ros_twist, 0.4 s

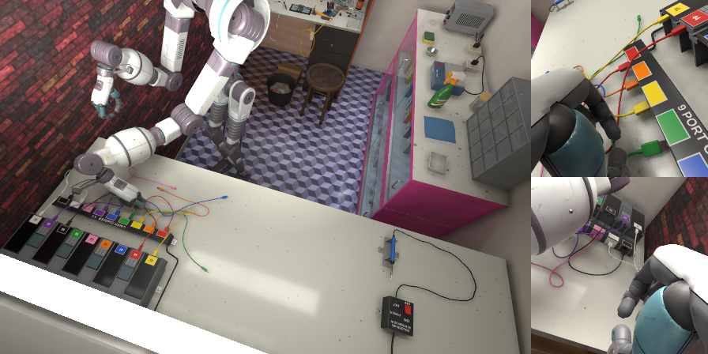R 548 -53 199, 0 -1 -100, 94 34 0, 2, tips 24 42 133, 27 75 135, 9 54 93. L 717 301 36, 9 6 -99, 55 -83 0, 3, tips 24 -41 133, 27 -75 135, 8 -54 93. Base. Camera 647 985 1102, -37 -34 -86, -73 68 5

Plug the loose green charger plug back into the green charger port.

right_twist: {linear: {x: 0.000, y: 0.000, z: 0.000}, angular: {x: 0.00, y: 0.00, z: 0.00}}
right_gripper: {position: 0.002}
right_thumb: {thumb_x: 0.000, thumb_y: 0.000, thumb_z: 0.000}
right_index: {index_x: 0.000, index_y: 0.000, index_z: 0.000}
right_middle: {middle_x: 0.000, middle_y: 0.000, middle_z: 0.000}
left_twist: {linear: {x: -0.003, y: -0.002, z: -0.057}, angular: {x: 0.00, y: 0.00, z: 0.08}}
left_gripper: {position: 0.003}
left_thumb: {thumb_x: 0.000, thumb_y: 0.000, thumb_z: 0.000}
left_index: {index_x: 0.000, index_y: 0.000, index_z: 0.000}
left_middle: {middle_x: 0.000, middle_y: 0.000, middle_z: 0.000}
cmd_vel: {linear: {x: 0.000, y: 0.000}, angular: {z: 0.000}}
